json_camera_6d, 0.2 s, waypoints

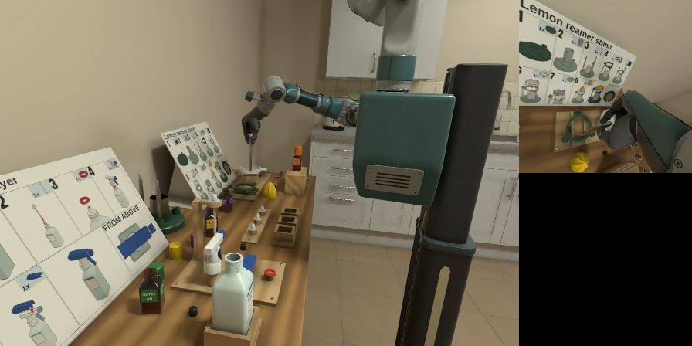R -36 -124 1153, -3 96 27, -69 -22 69, 2, tips 15 33 124, 16 55 125, 7 45 63, -10 42 56, -22 42 51. Base. Camera 420, 3 -96 -27
{"arm": {"position": [-0.036, -0.124, 1.153], "rotation": [-0.724, 0.165, -0.670, -0.690, -0.215, 0.691], "gripper": 0.002, "thumb": [0.015, 0.033, 0.124], "index": [0.016, 0.055, 0.125], "middle": [0.007, 0.045, 0.063], "ring": [-0.010, 0.042, 0.056], "little": [-0.022, 0.042, 0.051]}, "base": [0.000, 0.000, 0.000]}

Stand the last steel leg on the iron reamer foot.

{"arm": {"position": [-0.072, -0.113, 1.108], "rotation": [-0.657, 0.178, -0.732, -0.753, -0.197, 0.628], "gripper": 0.000, "thumb": [0.017, 0.045, 0.120], "index": [0.018, 0.044, 0.121], "middle": [0.007, 0.045, 0.062], "ring": [-0.011, 0.042, 0.057], "little": [-0.021, 0.041, 0.051]}, "base": [0.000, 0.000, 0.000]}
